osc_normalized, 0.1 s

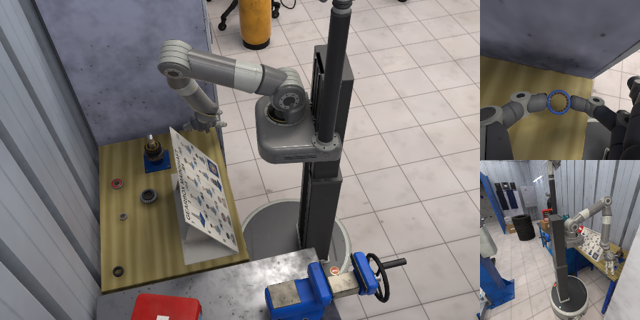R 411 -280 64, 20 -54 -82, -94 -35 0, 28, tips 0 -28 158, 30 107 170, 0 23 160, -30 107 171. Base. Camera 199 1192 1513, 2 -65 -76, -100 3 -6

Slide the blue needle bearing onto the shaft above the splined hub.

[0.049, 0.071, 0.057, -0.001, -0.004, 0.102, 0.83, 0.000, 0.000, 0.000, 0.000, -0.017, 0.009, 0.000, 0.000, 0.000, 0.000, 0.015, -0.003, 0.000, 0.000, 0.000]
